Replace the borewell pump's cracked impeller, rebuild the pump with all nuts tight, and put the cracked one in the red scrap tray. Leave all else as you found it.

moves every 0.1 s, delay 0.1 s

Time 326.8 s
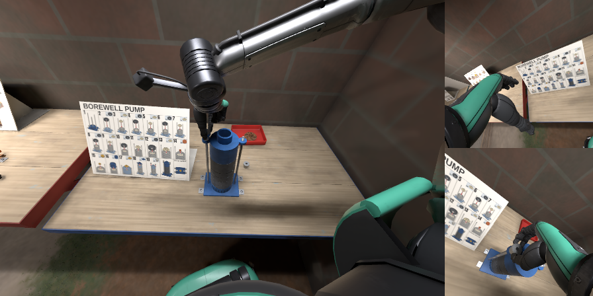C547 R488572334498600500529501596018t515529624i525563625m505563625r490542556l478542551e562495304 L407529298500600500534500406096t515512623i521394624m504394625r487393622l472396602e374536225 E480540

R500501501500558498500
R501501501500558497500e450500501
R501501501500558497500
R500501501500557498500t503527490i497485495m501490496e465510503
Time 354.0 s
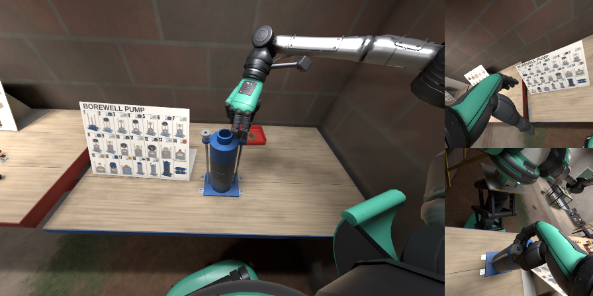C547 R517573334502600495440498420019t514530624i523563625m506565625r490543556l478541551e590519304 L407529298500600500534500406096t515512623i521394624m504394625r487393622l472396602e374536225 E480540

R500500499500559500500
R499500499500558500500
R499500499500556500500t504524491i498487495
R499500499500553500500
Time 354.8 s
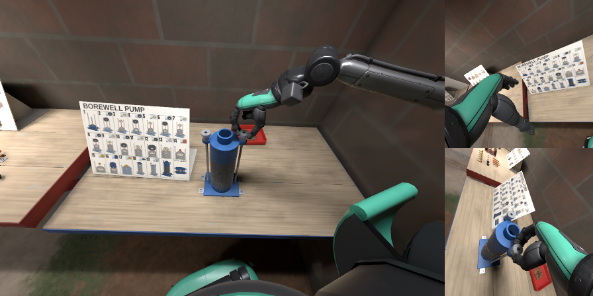C547 R516572333495600499427497568019t514530624i523563625m505565625r490543556l478541551e614533282 L407529298500600500534499406096t515512623i521394624m504394625r487393622l472396602e374536225 E480540

R499501499499552498500
R500501499499554498500e470465534
R500501500500557498500
R500501500500559498500e446453540
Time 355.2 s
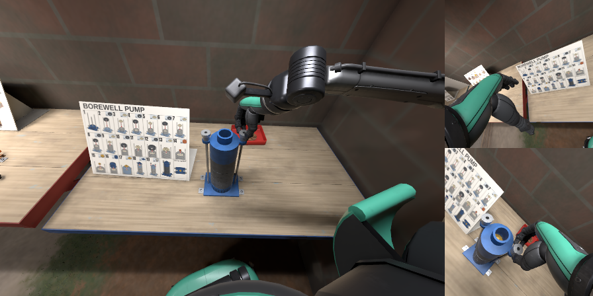C547 R516572333494600501483498598019t514530624i523563625m505565625r490543556l478541551e607526290 L407529298500600500534500406096t515512623i521394624m504394625r487393622l472396602e374536225 E480540

R501501500499560498500
R501501501499561498500e438469530
R500500501499561497500e440472522
R501499500499560497500e444469510
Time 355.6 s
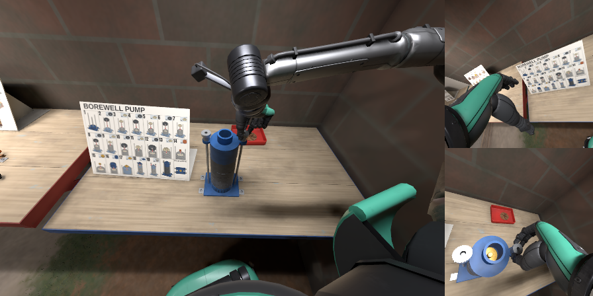C547 R516572333497600505562498578019t515530624i523563625m506565625r490543556l478541551e585510304 L407529298500600500534500406096t515512623i521394624m504394625r487393622l472396602e374536225 E480540

R501499500499555498500e453471502
R501498500500548499500e464479499
R501498500500541499500e468475492
R501498500500526500500e476479490
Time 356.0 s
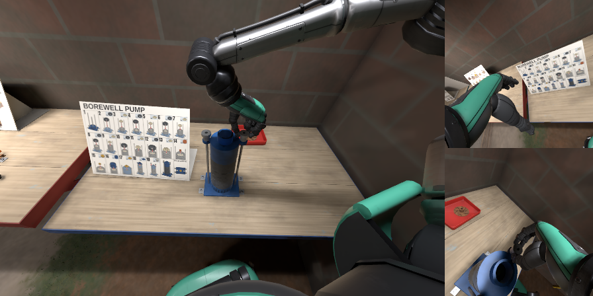C547 R516572333502600505599497511019t515530624i523563625m506564625r490543556l478541551e566499307 L407529298500600500534500406096t515512623i521394624m504394625r487393622l472396602e374536225 E480540

R500497500500510500500
hold
hold
R501498499500498500500t503519494i499490497m500491496
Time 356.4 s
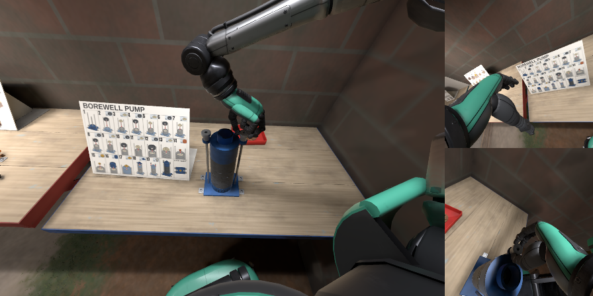C547 R516572333503600504599497488019t515530624i523563625m505564625r490543556l478541551e560494304 L407529298500600500534499406096t515512623i521394624m504394625r487393622l472396602e374536225 E480540

R501497498500496500500t501507498i500497499m500497499
R501497499500487500500t500499500i500501500m500501500
R501497499500476500500t499499500i499501500m500502500
R501498499500461501500t499499500i499502500m500502500e519494491
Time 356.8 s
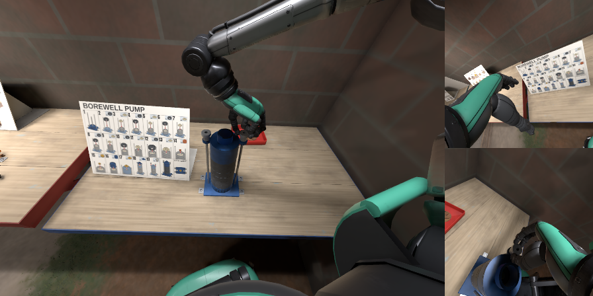C547 R516572333503600504600497496021t516528624i524564625m505565625r490543556l478541551e561493304 L407529298500600500534499406096t515512623i521394624m504394625r487393622l472396602e374536225 E480540

R501499499499449501500t499499500i500502500m500502500
R501500499499443500500t499499500i500503500m500503500e544509491
R500501499500442500500t499499499i500501500m500502500e557527495
R500501499500442501500t500499499e565545494
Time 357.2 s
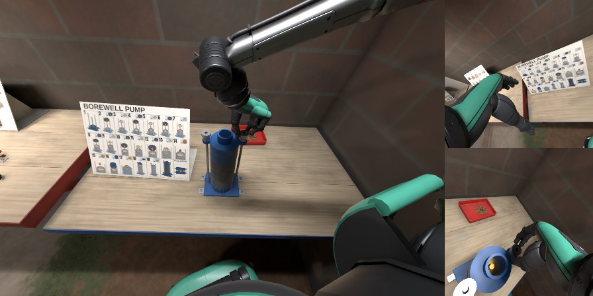C547 R516571333500600504574498567027t515525624i523567625m505569625r490543556l478541551e579497300 L407529298501600500534500406096t515512623i521394624m504394625r487393622l472396602e374536225 E480540

R499500500500442501500t500499500i501500500r500499502l500499502e567555488
R500500500500442501500i501501500r500499503l500499503
R500500499500442501500m501500500r500498507l501497504
R499500499500444501500i500502501r500500505l501499505
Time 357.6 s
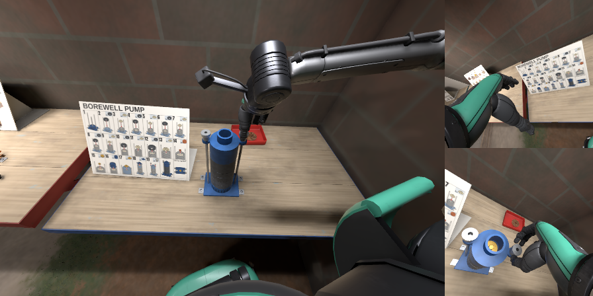C547 R516571333498600501501499600029t514524624i524568625m505569625r490542558l478540553e604518291 L407529298500600500534500406096t515512623i521394624m504394625r487393622l472396602e374536225 E480540

R499500500500446501500i500501500r500500503
R499500500500448501500i500501500r500500502l500500503
R500499501500449502500r500500502
R500499501500450502500r500500502l500500502
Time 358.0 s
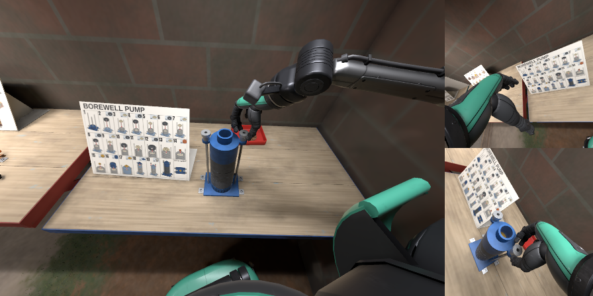C547 R516571333499600499438500578029t514524624i524569625m506569625r490541563l479539558e612529284 L407529298500600500534500406096t515512623i521394624m504394625r487393622l472396602e374536225 E480540

R500499501500450501500r500500502
R500500500500449501500
R500500501500446501500r500499501
R500500501500444501500
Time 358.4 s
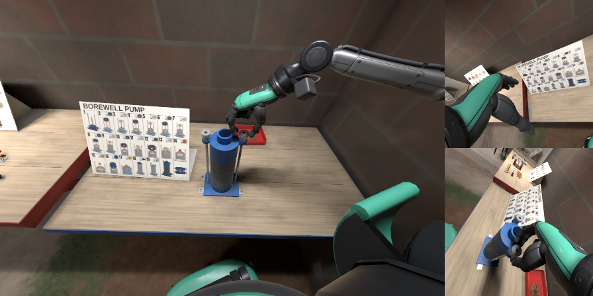C547 R516571333500600499400500508030t515524624i524569625m506569625r490541566l478539560e608528289 L407529298500600500534500406096t515512623i521394624m504394625r487393622l472396602e374536225 E480540

R500499501500442501500
R500499500500442501500
R499500500500442500500e459489533
R500501500500442500500
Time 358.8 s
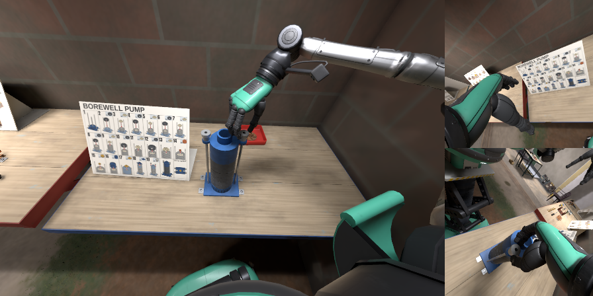C547 R516571333500600500420499440030t515524624i524569625m506569625r490540566l478539560e598524299 L407529298500600500534500406096t515512623i521394624m504394625r487393622l472396602e374536225 E480540

R500500500500442499500e454490527
R500501500500442499500e457490521
R500501500500442499500e461491516
R501501500500442500500e465491512
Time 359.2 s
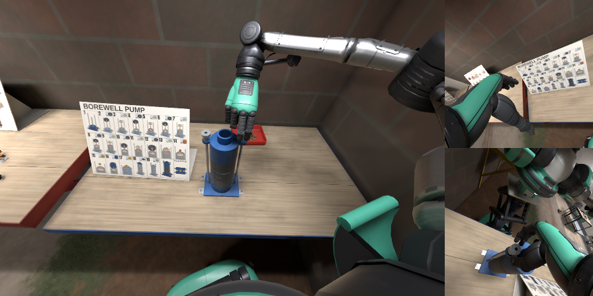C547 R516572333500600500490500400030t515524624i524569625m506569625r490540566l478539560e581521310 L407529298500600500534500406096t515512623i521394624m504394625r487393622l472396602e374536225 E480540

R500501500500442500500e471486506
R500501500500449499500e477481501
R501501500501470499500
hold
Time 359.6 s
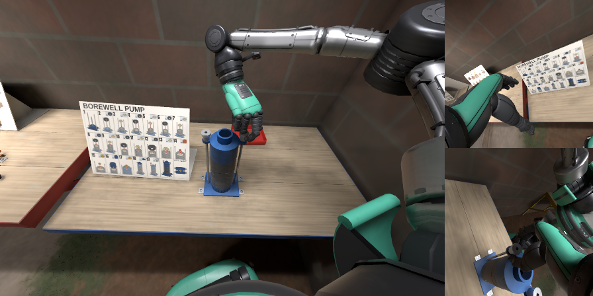C547 R516572333499600499564500424030t515524624i524569625m506569625r490540566l478539560e569515313 L407529298500600500534499406096t515512623i521394624m504394625r487393622l472396602e374536225 E480540

R501500500500499499500
hold
hold
R500500499500501500500t500503500i500497500m500496500
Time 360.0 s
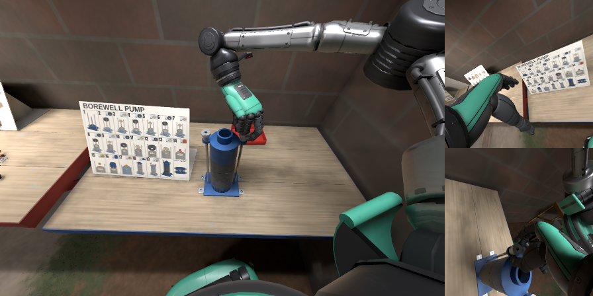C547 R516572333500600500571500430030t515524624i524569625m506569625r490540566l478539560e568514313 L407529298500600500534500406096t515512623i521394624m504394625r487393622l472396602e374536225 E480540

R500500499500502500500t500504500i500496500m500495500
R500500500500502500500t500504500i500495500m500495500
R500500500500503500500t500504500i500495500
R500500500500508500500t501500500i499500500m500498499
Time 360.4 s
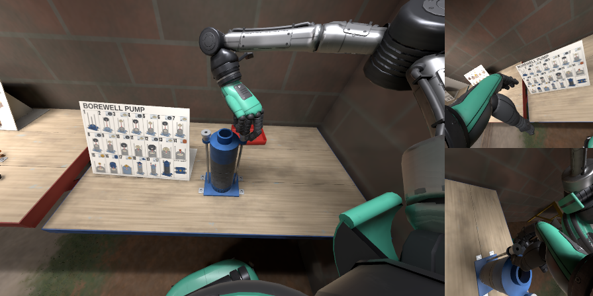C547 R516572333500600500570500428023t514527624i524565625m506565626r490540566l478539560e568514313 L407529298500600500534500406096t515512623i521394624m504394625r487393622l472396602e374536225 E480540

R500500500501517500500t501510497i499496498m500494497r500500499l501500499e504500499
R500500500501533500500t503521493i498491497m499489495r500500497l501500497
R500499500500548500500t503528490i498487496m499486494e520502494
R500499500499556500500t503526491i498487496r500500497l501500497
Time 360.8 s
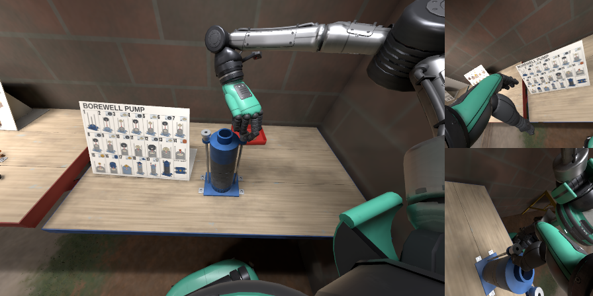C547 R516572333500600501549501413021t515529624i524565625m506564625r490540565l479539558e571515313 L407529298500600500534500406096t515512623i521394624m504394625r487393622l472396602e374536225 E480540

R500499499500558500500i498487496r500500497e535505487
R499499498500559500500i498486496r500500497l500500498
R499499499500559500500t502526490r500500497l500500498
R499499499500558500500
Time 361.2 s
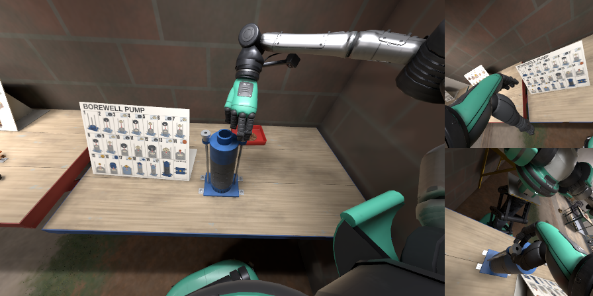C547 R516573333501600501469501405019t515529624i523564625m506563625r490540561l479539555e584517308 L407529298500600500534500406096t515512623i521394624m504394625r487393622l472396602e374536225 E480540

R499499499500558500500i498488496r500501497l500501498
R499499498500558500500
R498499498500558501500
R498500498501556500500r499501499l500501499
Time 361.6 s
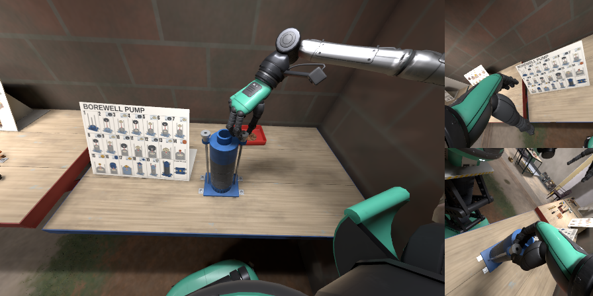C547 R516573334501600500409501460019t515529624i523563625m506563625r490541558l479540553e602523296 L407529298500600500534499406096t515512623i521394624m504394625r487393622l472396602e374536225 E480540

R498500499501554500500
R498500499500552500500
R498500499500551500500m500489495r500501499l500501499
R498500499500551499500
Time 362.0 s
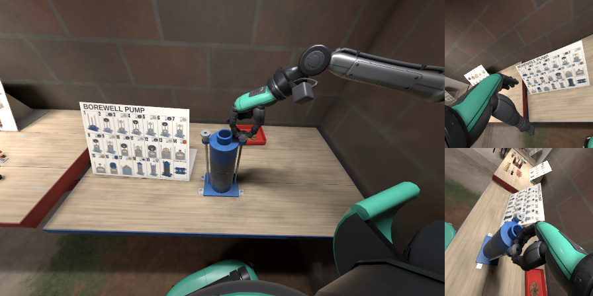C547 R516573334500600499407500536019t513528624i523563625m506563625r490541557l478541552e611530285 L407529298500600500534500406096t515512623i521394624m504394625r487393622l472396602e373536225 E480540

R498500499501551499500
R499501500501552498500
R499501500500555498500
R500501500500558498500t507527490m499486495r500501500
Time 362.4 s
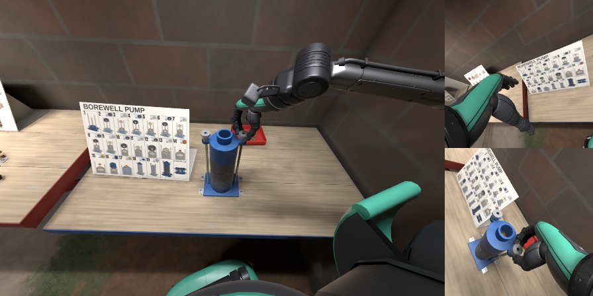C547 R516573333499600499464500593019t511529624i523563625m506564625r490542556l478542551e607525290 L407529298500600500534500406096t515512623i521394624m504394625r487393622l472396602e374536225 E480540

R500501501500559498500e451461537
R500501501500559498500e444460533
R500500501500559497500
R501500501500559497500e444476523
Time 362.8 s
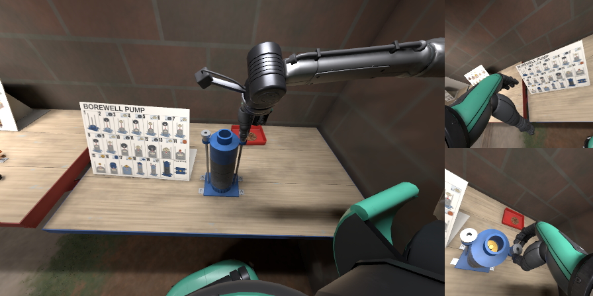C547 R516572333498600500535501594019t513529624i523563625m506564625r490543556l478542551e592513301 L407529298500600500534500406096t515512623i521394624m504394625r487393622l472396602e374536225 E480540

R500501501499559497500e448476515
R500500500499559498500e452475507
R501500500499559498500e459480503
R500500500499551498500e467482499
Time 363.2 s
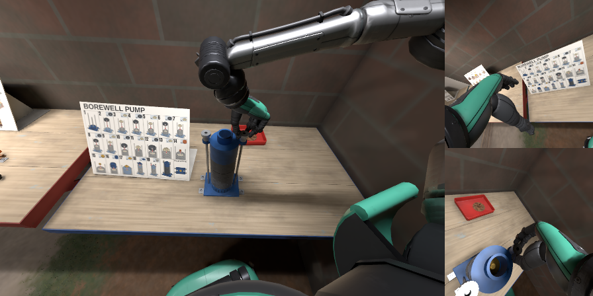C547 R516573333499600500597501526019t515529624i523564625m506563625r490543556l478542551e568501307 L407529298500600500534500406096t515512623i521394624m504394625r487393622l472396602e374536225 E480540

R500500500500530498500
R500500500500511499500
R501500500
hold
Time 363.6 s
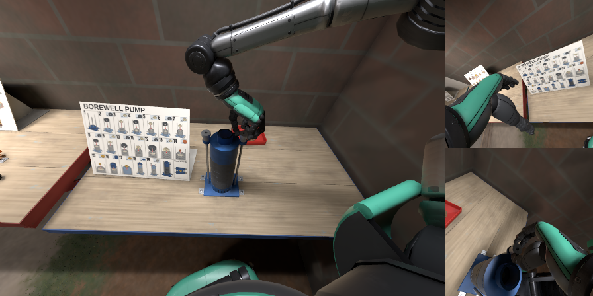C547 R516573333500600500599500488019t515529624i523564625m506563625r490543556l478542551e564499307 L407529298500600500534500406096t515512623i521394624m504394625r487393622l472396602e374536225 E480540

Rt502518495i499492498m500492497
R500499500500499500500t500504499i500498499m500498499
R500499500500494500500t500499500i500501500m500501500
R500499501500484500500t500499500i500501500m500501500
R500499500500472501500t500499500i500502500m500502500e509495494
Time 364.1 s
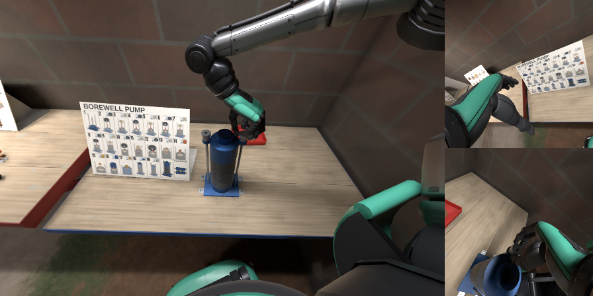C547 R516573333500600500600500492022t515528624i524565625m506564625r490543556l478542551e564499307 L407529298500600500534500406096t515512623i521394624m504394625r487393622l472396602e374536225 E480540

R500499500500458501500t500498500i500503500m500502500
R501499500500448501500t500497500i500503500m500503500e528497488
R500500499500444500500i500501500
R500500499500443500500m500502500r500499502l500499501e547515488
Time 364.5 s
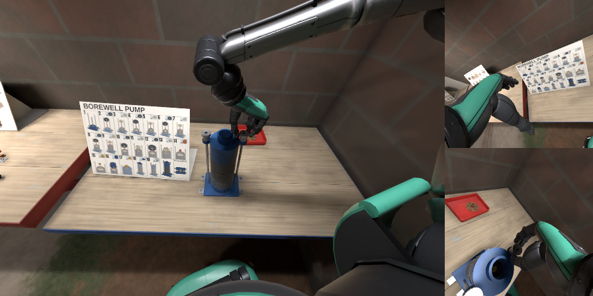C547 R516572334500600500589501546027t515525624i524568625m505567626r490543556l478542551e571497303 L407529298500600500534499406096t515512623i521394624m504394625r487393622l472396602e374536225 E480540

R499500499500442501500i500501500r500498504l500500503e557532488
R500500499500442501500m501501500r500499503l500499503e561544484
R500500499501443502500r500499506l501498506e558554478
R500499499501443502500
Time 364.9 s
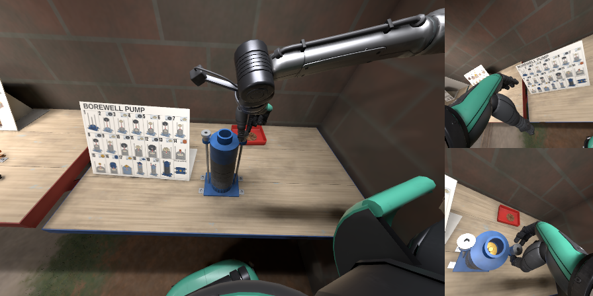C547 R515572333501600499516501599030t515524624i524569625m506569626r490541560l478541554e598514296 L407529298500600500534500406096t515512623i521394624m504394625r487393622l472396602e374536225 E480540

R500499500500444501500r500499505l500500503
R499499500500445501500r500500502l500500502
R499500500500447502500r500500502
R500499501500449502500r500500501
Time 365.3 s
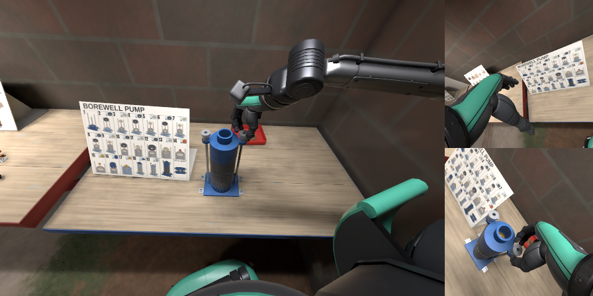C547 R515572333501600500449501586030t515524624i524569625m506570626r490540565l478540558e610526287 L407529298500600500534500406096t515512623i521394624m504394625r487393622l472396602e374536225 E480540

R501499501500450502500
R500499501499450501500
R500499500499448501500
R500499500500445501500
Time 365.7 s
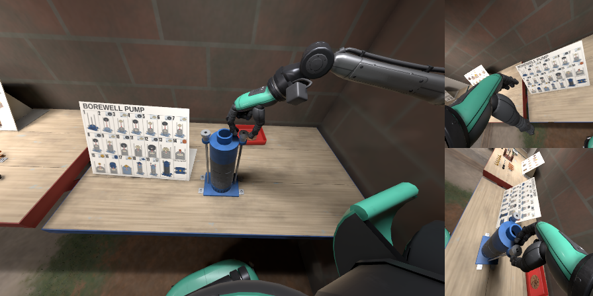C547 R516572333501600500405501530030t515524624i524568625m506570626r490540566l478539559e611530285 L407529298500600500534500406096t515512623i521394624m504394625r487393622l472396602e374536225 E480540

R500500501500443501500
R500500501499442501500e467484533
R500500500499442500500
R500500500500442500500m500501500
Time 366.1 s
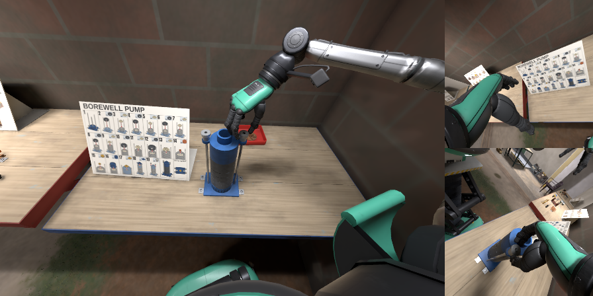C547 R516572333499600501417500444030t515524624i524569625m506569625r490540566l478539559e597523300 L407529298500600500534500406096t515512623i521394624m504394625r487393622l472396602e374536225 E480540

R500501500500442499500e455491530
R500500500500442499500
R501500500500442499500e457489520
R501501500500442499500e461489515
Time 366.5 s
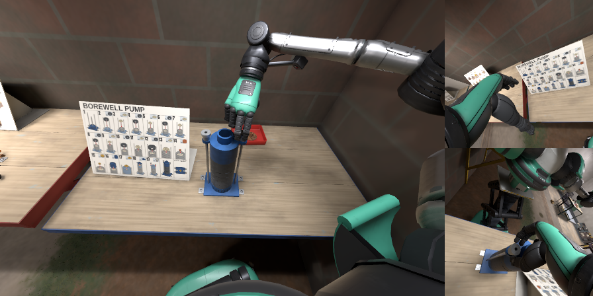C547 R516572333499600501486500401030t515524624i524569625m506570625r490540566l478539559e580520311 L407529298500600500534500406096t515512623i521394624m504394625r487393622l472396602e374536225 E480540

R501500501500442499500
R501501500501442498500e471487506
R501501500501455498500e479480500
R501500500500477498500
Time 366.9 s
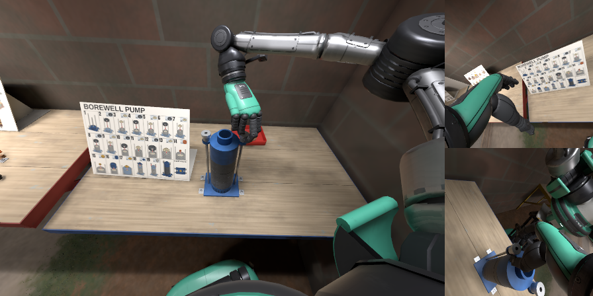C547 R515573333498600500555501417030t515524624i524569625m506570625r490540566l478539559e571517314 L407529298500600500534500406096t515512623i521394624m504394625r487393622l472396602e374536225 E480540

R501499501500493499500
hold
hold
Rt500505500i500496500m500495500
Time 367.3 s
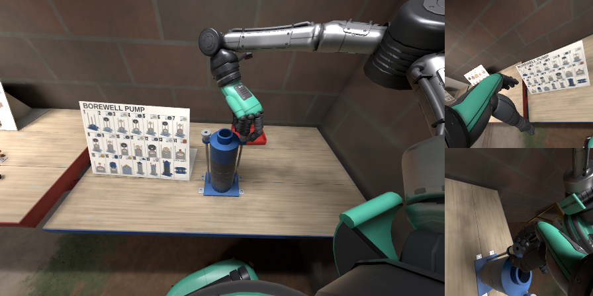C547 R516572333500600500571500430030t515524624i524569625m506570625r490540566l478539559e568514313 L407529298500600500534500406096t515512623i521394624m504394625r487393622l472396602e374536225 E480540

R500500499501502500500
R500500499501503500500i500496500m500495500
R500500500500504500500t500499500i500501500m500499500
R500500500500508500500t500510498i499496499m500495498r500500499l501500499
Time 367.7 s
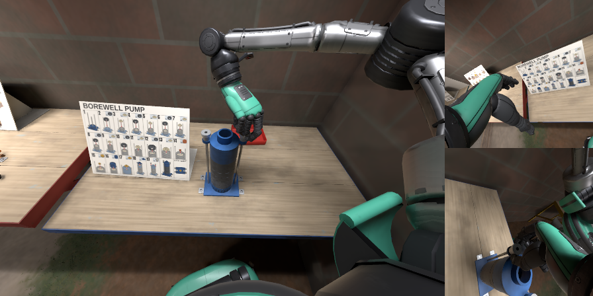C547 R516572333500600501570501428024t515527624i524566625m506566626r490540566l478539559e569514313 L407529298500600500534500406096t515512623i521394624m504394625r487393622l472396602e374536225 E480540

R499500500500516500500t502521493i498491497m499490495r500500497l501500497
R500500500500533500500t503527490i498487496m499486494e510502498
R500499500500549500500r500500497l501500497
R500499499500556500500t502525491i498486496m500486495r500500497e528504491
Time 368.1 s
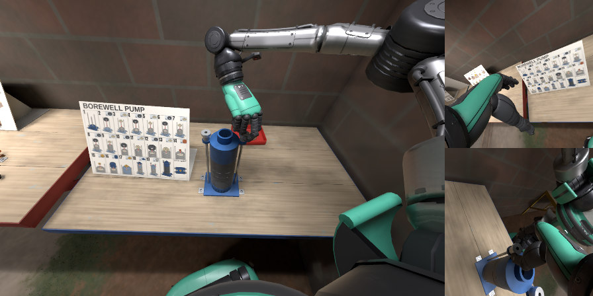C547 R516573333500600500549500413019t515530624i523565625m506565625r490540564l479539557e571515313 L407529298500600500534499406096t515512623i521394624m504394625r487393622l472396602e374536225 E480540

R500499499500558500500r500500497l500500498
R499499499500558500500i498487496r500500497l500500498
R499499499500558500500
R499499498500558501500r500501497l500501498
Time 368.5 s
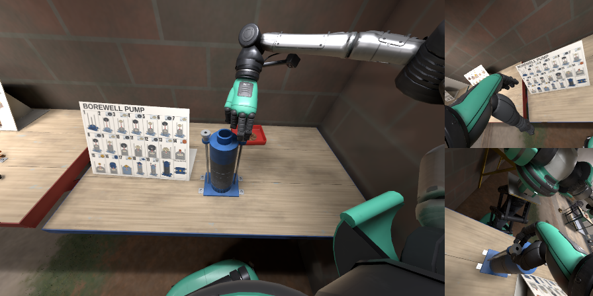C547 R516573334501600501460501408019t515530624i524564625m507564625r490540560l479540554e589519305 L407529298500600500534500406096t515512623i521394624m504394625r487393622l472396602e374536225 E480540

R498499498500558501500
R498499499500558500500
R498500499500558500500t503527490m499488495r499501499l500501499e535514466
R498500499500557500500
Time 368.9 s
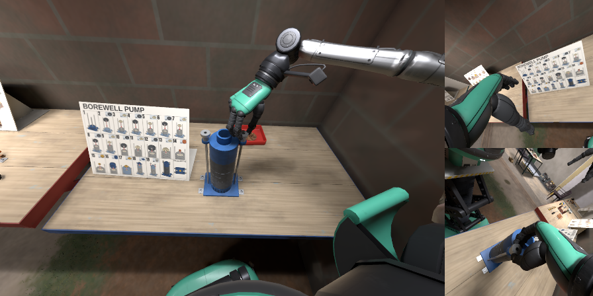C547 R516573334501600500405501469019t515529624i524563625m507563625r490541557l479541552e605525292 L407529298500600500534500406096t515512623i521394624m504394625r487393622l472396602e373536225 E480540

R497500499500554500500
R497500499500552500500i498490496r500501499l500501499
R497500499501551499500
R498500499501551499500
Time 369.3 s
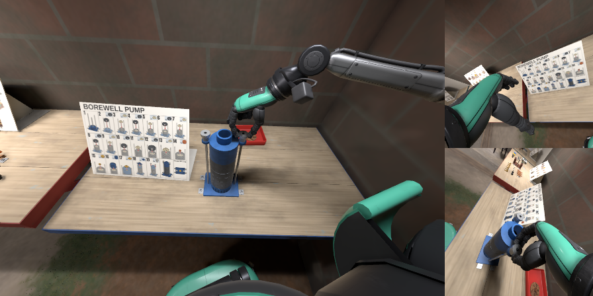C547 R516573333500600499410500544019t513529624i523562624m506563625r490542556l478542551e612530284 L407529298500600500534500406096t515512623i521394624m504394625r487393622l472396602e373536225 E480540

R498500500501551499500
R499501500501552499500t507528489r500501500
R499501500500555498500
R499501501500558498500
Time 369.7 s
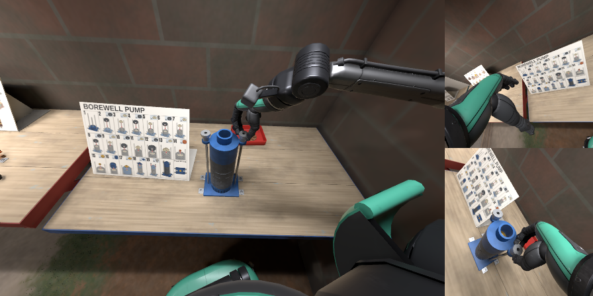C547 R516573333499600500455500589019t512529624i523563624m506564625r490542556l478542551e610527287 L407529298500600500534500406096t515512623i521394624m504394625r487393622l472396602e373536225 E480540

R500501501500559498500t507526490i499489497
R500501501501559498500e445465534
R500501501500559497500
R500500502500559497500e445478524
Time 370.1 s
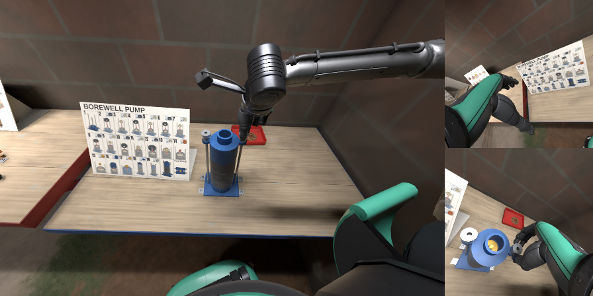C547 R516573333498600500535501594019t514530624i524564625m506565625r490543556l478542551e592514301 L407529298500600500534500406096t515512623i521394624m504394625r487393622l472396602e374536225 E480540

R500500501499559498500e450478515
R501500501499559498500e453474506
R501500501499559498500e458477502
R501500501500552498500e467482499
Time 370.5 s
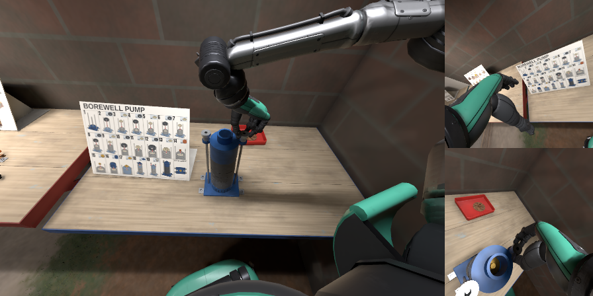C547 R516573333498600500593501536019t515530624i524564625m506564625r490543556l478542551e572504307 L407529298500600500534500406096t515512623i521394624m504394625r487393622l472396602e374536225 E480540

R501500501500530498500
R501500501500510499500
hold
hold
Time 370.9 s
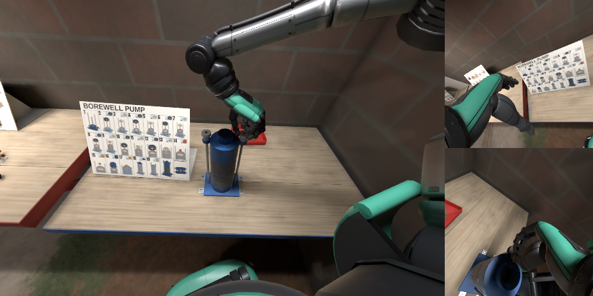C547 R516573333500600501599500489019t515530624i524564625m506564625r490543556l478542551e564499307 L407529298500600500534500406096t515512623i521394624m504394625r487393622l472396602e374536225 E480540

R501499500499499500500t504517495i498492498m500492497
R501499500499496500500t501504499i500498499m500498499
R501499500500487500500t500499500i500501500m500501500
R501499500500475500500t500499500i500501500m500501500e506494495
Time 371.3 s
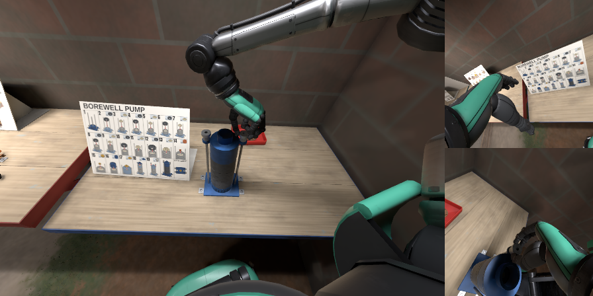C547 R516573333500600500600500493021t515528624i524564625m506565625r490543556l478542551e565499307 L407529298500600500534500406096t515512623i521394624m504394625r487393622l472396602e374536225 E480540

R500499500500461500500t500499500i500502500m500502500
R500499499500449500500t499499500i500503500m500502500
R501500499500443500500t499498499m500503500e536502487
R500500499500442501500i500501500
